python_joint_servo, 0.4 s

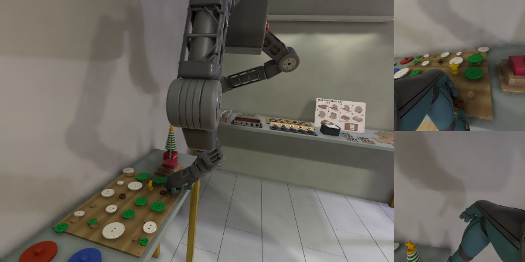R joints -65 22 20 130 93 -20 -32, 259 -303 266, 31 52 -79, 95 -20 24, 96, tips 15 -12 123, 21 106 124, 4 106 125, -13 107 122. L joints -3 34 -88 88 -48 -67 150, 154 118 -2, 17 -30 -94, -87 -49 0, 19, tips 17 -23 106, 17 -70 108, 6 -44 75, -10 -40 66. Torso joints 767. Base. Camera -83 799 479, 24 -92 -30, -96 -27 7
right.servo_j([-1.139, 0.379, 0.351, 2.261, 1.616, -0.351, -0.559])
right.gripper.move(0.096)
right.move_thumb(0.015, -0.012, 0.123)
right.move_index(0.021, 0.106, 0.124)
right.move_middle(0.004, 0.106, 0.125)
right.move_ring(-0.013, 0.107, 0.122)
left.servo_j([-0.054, 0.592, -1.542, 1.538, -0.843, -1.168, 2.617])
left.gripper.move(0.019)
left.move_thumb(0.017, -0.023, 0.106)
left.move_index(0.017, -0.070, 0.108)
left.move_middle(0.006, -0.044, 0.075)
left.move_ring(-0.010, -0.040, 0.066)
torso.move(0.767)
base.move(0.000, 0.000, 0.000)

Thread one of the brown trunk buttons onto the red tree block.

right.servo_j([-1.138, 0.380, 0.351, 2.261, 1.615, -0.352, -0.558])
left.servo_j([-0.054, 0.588, -1.542, 1.530, -0.844, -1.165, 2.619])
left.gripper.move(0.011)
left.move_thumb(0.017, -0.026, 0.106)
left.move_index(0.017, -0.068, 0.107)
left.move_middle(0.006, -0.044, 0.074)
